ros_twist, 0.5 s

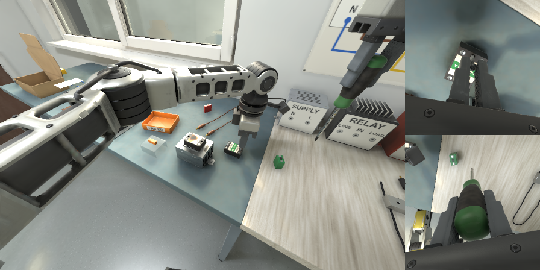R 432 -259 288, 0 0 -100, 11 -99 0, 29. L 473 -85 59, 0 0 -100, -99 14 0, 8. Base. Head 6 42. Camera 123 9 396, 74 8 -67, 11 -99 0

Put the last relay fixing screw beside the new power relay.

right_twist: {linear: {x: 0.000, y: 0.000, z: 0.000}, angular: {x: 0.00, y: 0.00, z: 0.00}}
right_gripper: {position: 0.019}
left_twist: {linear: {x: 0.000, y: 0.000, z: -0.024}, angular: {x: 0.00, y: 0.00, z: 0.00}}
left_gripper: {position: 0.000}
cmd_vel: {linear: {x: 0.000, y: 0.000}, angular: {z: 0.000}}
head: {pan: 0.00, tilt: 0.00}
